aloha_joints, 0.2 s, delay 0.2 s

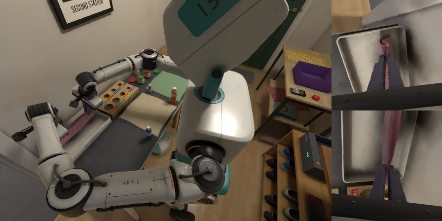R joints 94 3 -92 60 73 -82 -19, 638 -16 102, 38 -8 -92, 90 -20 39, 7. L joints 95 27 -95 66 -95 69 -62, 679 168 103, 38 -9 -92, 90 -20 39, 7. Torso joints 342. Base. Camera 132 396 728, 13 -65 -75, -97 -25 5
[1.663, 0.464, -1.657, 1.144, -1.659, 1.208, -1.082, 0.06, 1.643, 0.046, -1.614, 1.045, 1.275, -1.434, -0.329, 0.06, 0.342, 0.000, 0.000, 0.000]

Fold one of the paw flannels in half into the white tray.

[1.639, 0.459, -1.669, 1.133, -1.616, 1.278, -1.100, 0.05, 1.596, 0.034, -1.587, 1.012, 1.338, -1.473, -0.363, 0.05, 0.342, 0.000, 0.000, 0.000]
